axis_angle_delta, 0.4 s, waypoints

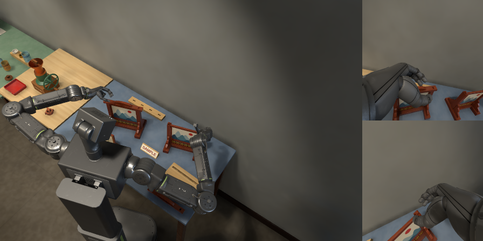R 480 -392 1141, 59 49 -64, 52 -84 -16, 31, tips 13 17 104, 20 61 105, 5 61 105, -9 34 56, -18 33 50. L 482 148 1221, 4 -77 -64, -99 -9 4, 29, tips 13 -19 104, 20 -60 105, 5 -60 105, -8 -34 55, -18 -33 50. Base. Camera -478 -488 2523, 58 13 -81, 27 -96 4

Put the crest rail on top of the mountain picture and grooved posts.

right position: 0.0 0.1 0.0; rotation: -0.97 0.19 -0.14 0.1; gripper: 3.1; thumb: 0.0 -0.1 0.0; index: 0.0 0.0 0.0; middle: 0.0 0.0 0.0; ring: 0.0 0.0 0.0; little: 0.0 0.0 0.0
left position: 0.0 0.1 0.0; rotation: -0.96 -0.26 0.10 0.1; gripper: 2.9; thumb: 0.0 0.0 0.0; ring: 0.0 0.0 -0.1; little: 0.0 0.0 0.0
base: -2.4 -6.0 -3.2
